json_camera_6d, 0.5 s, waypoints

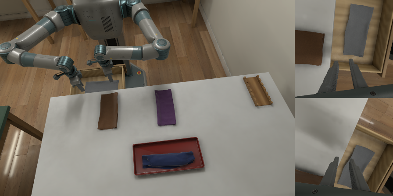R -435 -70 1227, 2 44 90, -36 -84 41, 30. L -251 -135 1254, 3 45 89, -36 -83 43, 30. Base. Camera 1934, -6 -51 -86
{"right": {"position": [-0.435, -0.070, 1.227], "rotation": [-0.934, 0.332, -0.135, -0.357, -0.837, 0.415], "gripper": 0.030}, "left": {"position": [-0.251, -0.135, 1.254], "rotation": [-0.934, 0.330, -0.138, -0.357, -0.831, 0.427], "gripper": 0.030}, "base": [0.000, 0.000, 0.000]}

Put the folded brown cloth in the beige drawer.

{"right": {"position": [-0.369, 0.004, 1.165], "rotation": [-0.685, 0.643, -0.342, -0.728, -0.630, 0.271], "gripper": 0.030}, "left": {"position": [-0.234, -0.124, 1.232], "rotation": [-0.688, 0.639, -0.343, -0.725, -0.632, 0.274], "gripper": 0.030}, "base": [0.000, 0.000, 0.000]}
